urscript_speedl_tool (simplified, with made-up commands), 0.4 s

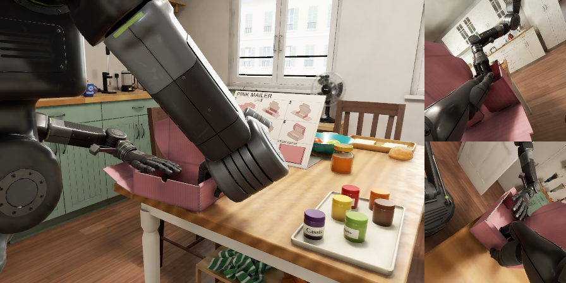R 14 323 785, 9 99 14, -91 3 41, 6, tips 15 45 123, 21 67 124, 4 65 124, -12 64 121, -27 72 109. L -181 351 881, 36 88 -32, -79 47 40, 28, tips 50 -105 74, 26 -143 97, 4 -153 102, -18 -144 97, -40 -124 83. Base. Camera 353, 0 22 97, 100 -1 0

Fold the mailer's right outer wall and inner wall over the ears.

right: speedl(in_tool([-0.001, 0.001, 0.000, 0.00, 0.00, 0.00]), a=5)
right: rq_move(254)
right: set_thumb([0.000, 0.000, 0.000])
right: set_index([0.000, 0.000, 0.000])
right: set_middle([0.000, -0.003, 0.000])
right: set_ring([0.000, -0.003, 0.000])
right: set_little([0.000, 0.000, 0.000])
left: speedl(in_tool([0.008, -0.001, -0.001, 0.00, 0.06, -0.04]), a=5)
left: rq_move(181)
left: set_thumb([-0.001, -0.001, -0.002])
left: set_index([0.000, 0.000, 0.000])
left: set_middle([0.000, 0.000, 0.000])
left: set_ring([0.000, 0.000, 0.000])
left: set_little([0.003, 0.004, 0.008])
set_base([0.000, 0.000, 0.000])
